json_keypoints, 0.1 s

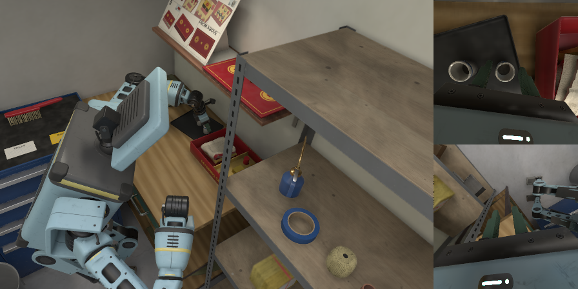R 352 -210 151, 0 0 -100, -100 -8 0, 26. L 517 548 49, 36 9 -93, 25 -97 1, 54. Base. Camera 354 -795 1182, 12 72 -68, 99 -9 9
{"right": {"points": [352.3, -209.2, 271.3, 375.3, -208.0, 151.3, 329.4, -211.6, 151.3]}, "left": {"points": [473.8, 537.6, 160.1, 526.8, 512.6, 49.1, 508.1, 584.0, 48.6]}, "base": [0.0, 0.0, 0.000]}

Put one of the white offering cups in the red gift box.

{"right": {"points": [352.3, -209.3, 271.3, 375.4, -208.1, 151.3, 329.4, -211.7, 151.3]}, "left": {"points": [473.7, 537.9, 154.7, 526.8, 512.9, 43.7, 508.1, 584.3, 43.2]}, "base": [-0.2, 0.1, 0.000]}
